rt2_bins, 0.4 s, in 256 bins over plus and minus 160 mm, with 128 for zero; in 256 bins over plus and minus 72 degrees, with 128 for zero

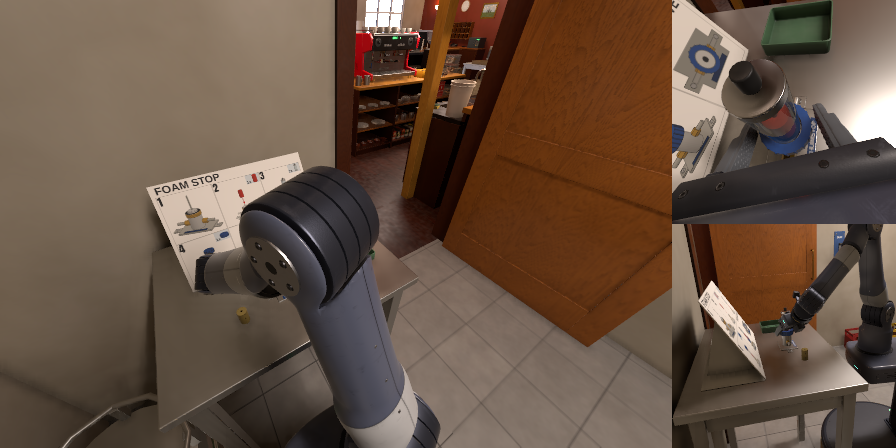R 467 48 64, 34 -66 -67, -89 -47 1, 70. Camera 18 118 580, 70 -33 -63, -43 -91 0

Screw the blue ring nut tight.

0 129 129 128 129 128 205 92
